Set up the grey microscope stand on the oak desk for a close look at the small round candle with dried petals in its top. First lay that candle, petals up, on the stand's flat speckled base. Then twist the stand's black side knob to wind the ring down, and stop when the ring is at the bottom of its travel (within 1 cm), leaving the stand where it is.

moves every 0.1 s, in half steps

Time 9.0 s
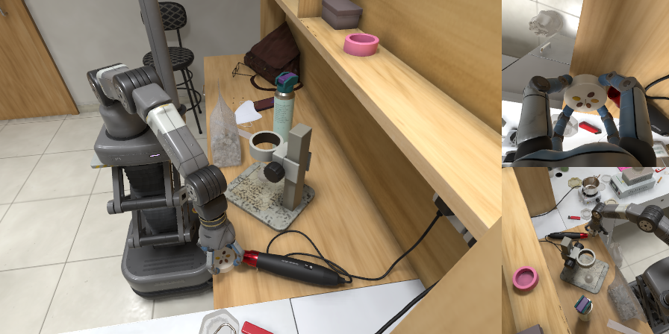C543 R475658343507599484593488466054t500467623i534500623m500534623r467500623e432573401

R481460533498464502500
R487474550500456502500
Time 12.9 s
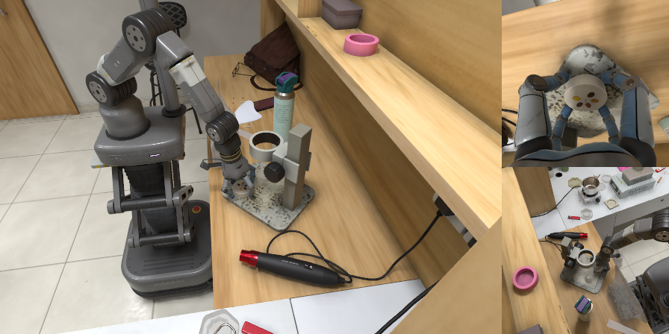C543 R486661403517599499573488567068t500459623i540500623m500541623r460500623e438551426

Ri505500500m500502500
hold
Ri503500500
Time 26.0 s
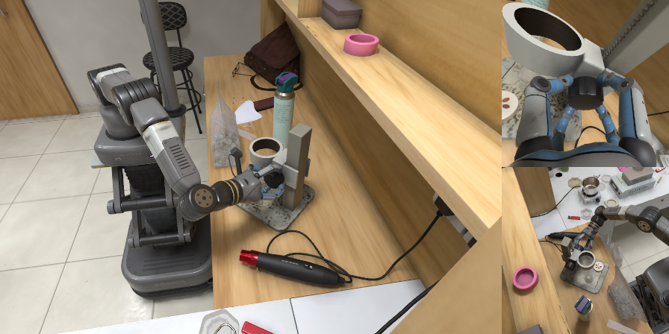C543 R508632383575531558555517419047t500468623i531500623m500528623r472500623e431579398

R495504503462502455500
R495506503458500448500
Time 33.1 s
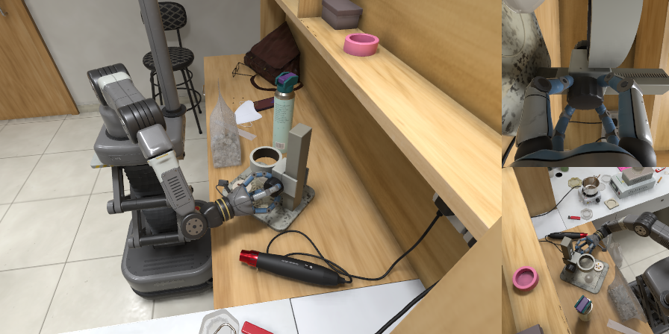C543 R508641383588499547532428438046t500468623i531500623m500528623r471500623e431591395

Ri480499492r518499493
Ri479499492r518499493
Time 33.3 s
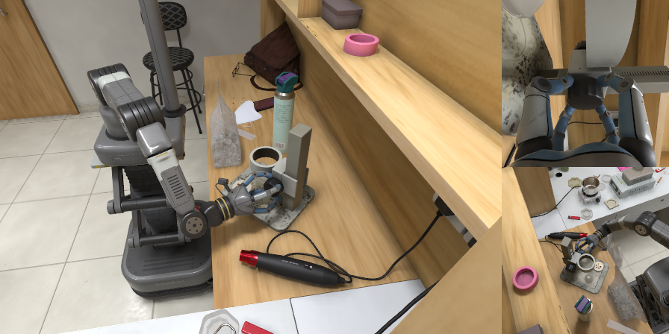C543 R508641383588501547535432436047t500468623i531500623m500528623r471500623e431590395

Ri480499492r518499493
Ri480499493r518499493
Rt500511497i485499495m500485494r514499495
R496498501t500504499i495500499m500495499r505500499
R494498501t500499500i501500500m500501500r499500500
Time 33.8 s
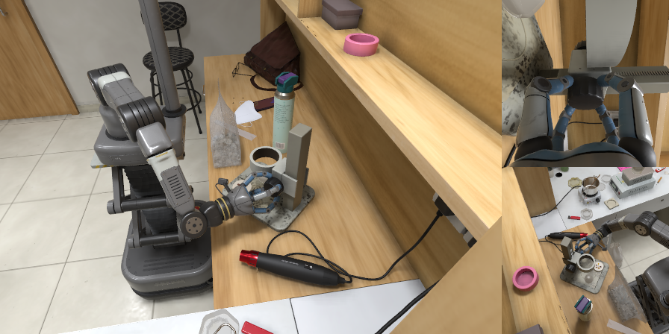C543 R508641383588501547535432436048t500468623i532500623m500529623r471500623e431590395

R492496498t500497500i503500500m500503500r497500500
R490496498t500495500i505500500m500504500r495500500
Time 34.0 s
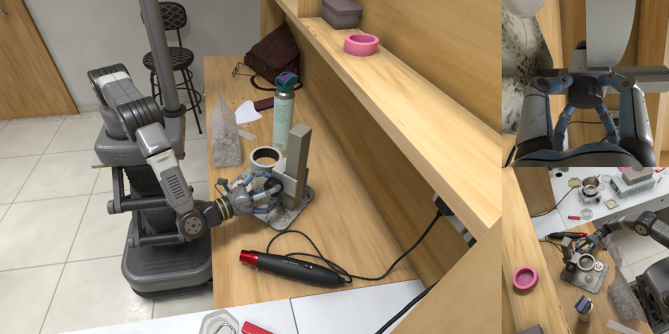C543 R508641383588501547535432436051t500467623i533500623m500531624r469500623e430590395

R483496492t500483500i516500500m500519499r481500500
R474496488t500487500i514500500m500517499
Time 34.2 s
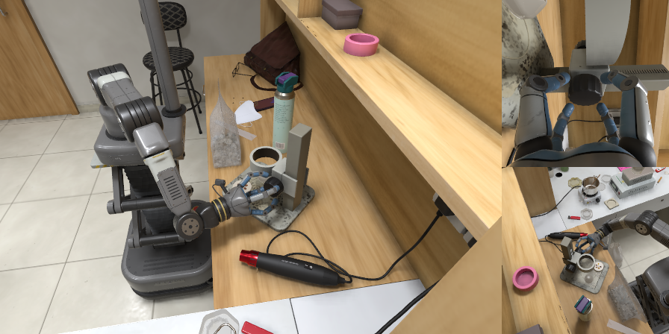C543 R506641382588501547535432436060t500462623i537500623m500535624r465500623e429590395

R454492478m500513499r487500500
R438488467
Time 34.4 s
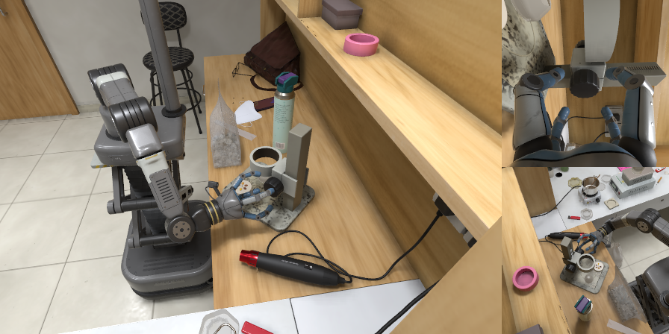C543 R501640379588501547535432436080t500453623i546500623m500546623r453500623e427589393

R436484466r499500500
R443482472
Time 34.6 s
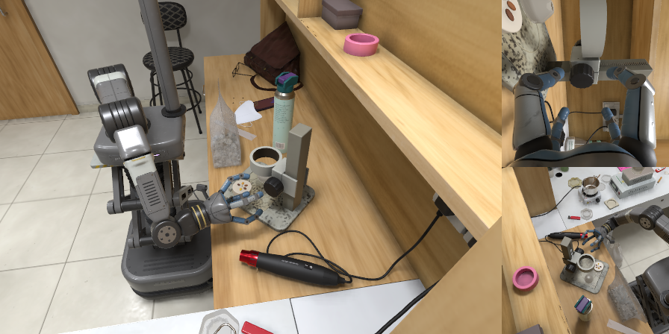C543 R494639376588501547535432436081t500453623i547500623m500548623r452500623e423587391

R459484479
R474488486
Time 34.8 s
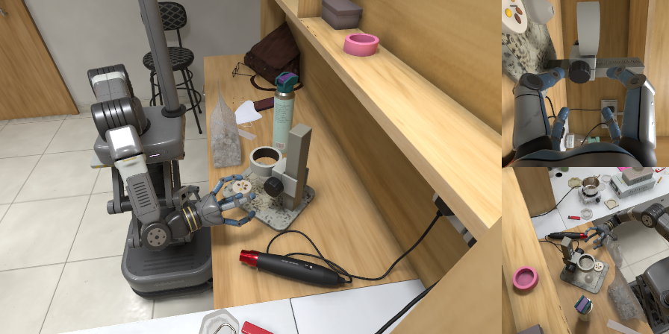C543 R489637373588501547535432436082t500453623i548500623m500548623r452500623e420586389

hold
R496496501
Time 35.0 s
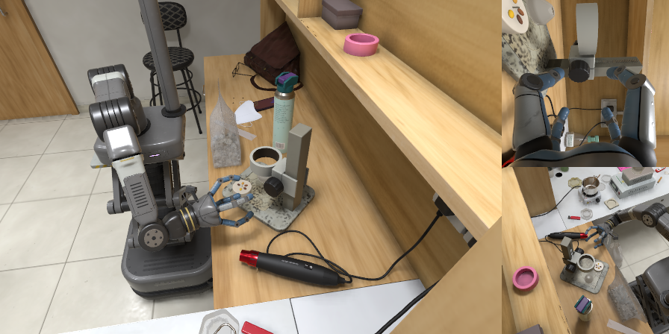C543 R488637372588501547535432436082t500453623i548500623m500548623r452500623e419586389

R498496502
hold
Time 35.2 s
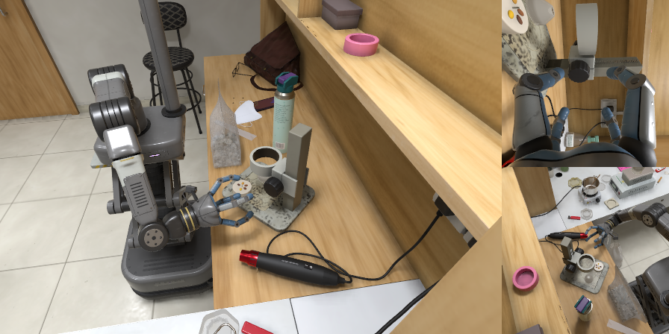C543 R488637372588501547535432436082t500453623i548500623m500548623r452500623e419586389

hold
hold
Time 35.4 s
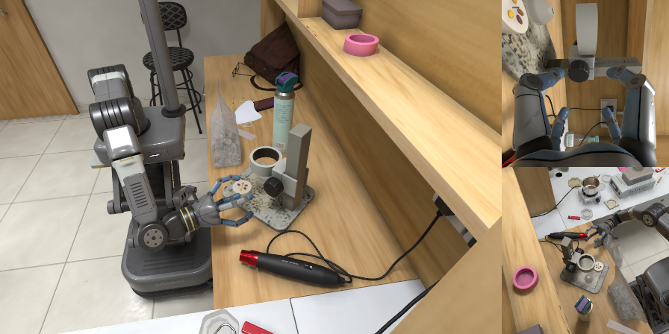C543 R488637372588501547535432436082t500453623i548500623m500548623r452500623e419586389

hold
hold
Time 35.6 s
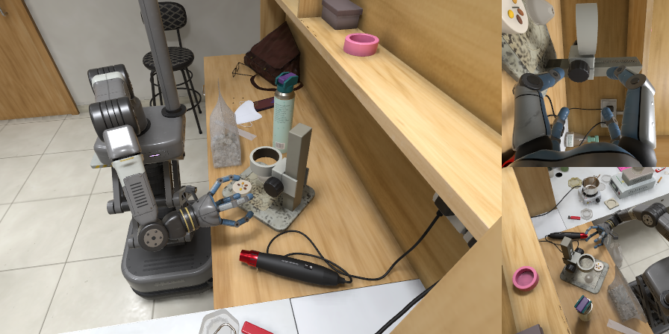C543 R488637372588501547535432436082t500453623i548500623m500548623r452500623e419586389

done
